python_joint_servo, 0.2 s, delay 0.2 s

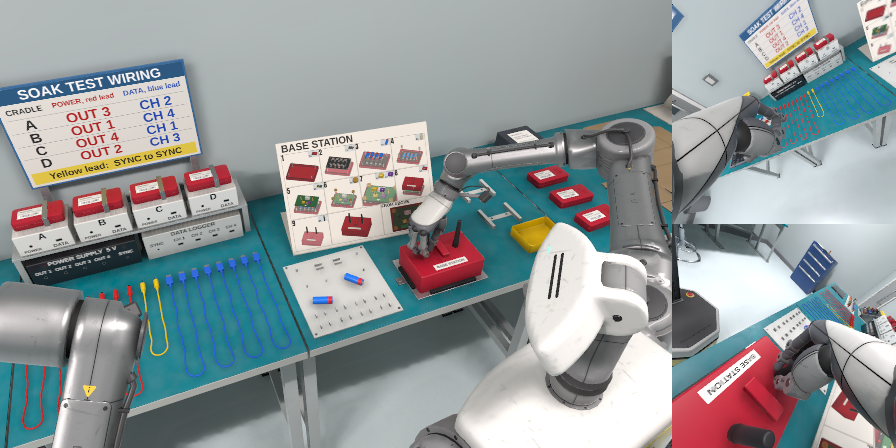R joints 89 71 -95 101 136 -53 -67, 599 -254 81, 1 -1 -100, -8 100 -1, 5, tips 16 38 134, 26 58 135, 6 60 134, -11 47 60. L joints 5 92 44 119 97 -100 32, 438 512 389, 0 0 -100, -100 0 0, 0, tips 27 -85 103, 30 -114 134, 6 -44 70, -11 -41 63. Torso joints 624. Base. Camera -113 455 998, 65 -40 -65, -54 -84 -1
right.servo_j([1.561, 1.245, -1.650, 1.759, 2.370, -0.918, -1.175])
right.gripper.move(0.005)
right.move_thumb(0.016, 0.038, 0.134)
right.move_index(0.026, 0.058, 0.135)
right.move_middle(0.006, 0.060, 0.134)
right.move_ring(-0.011, 0.047, 0.060)
left.servo_j([0.093, 1.609, 0.760, 2.080, 1.686, -1.738, 0.565])
left.gripper.move(0.000)
left.move_thumb(0.027, -0.085, 0.103)
left.move_index(0.030, -0.114, 0.134)
left.move_middle(0.006, -0.044, 0.070)
left.move_ring(-0.011, -0.041, 0.063)
torso.move(0.624)
base.move(0.000, 0.000, 0.000)

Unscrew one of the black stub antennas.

right.servo_j([1.513, 1.003, -1.518, 1.468, 2.362, -1.560, -1.892])
right.gripper.move(0.000)
right.move_thumb(0.013, 0.050, 0.130)
right.move_index(0.024, 0.052, 0.133)
right.move_middle(0.006, 0.056, 0.132)
left.servo_j([0.092, 1.607, 0.762, 2.082, 1.685, -1.740, 0.565])
left.move_index(0.031, -0.119, 0.132)
left.move_middle(0.006, -0.043, 0.070)
left.move_ring(-0.010, -0.040, 0.064)
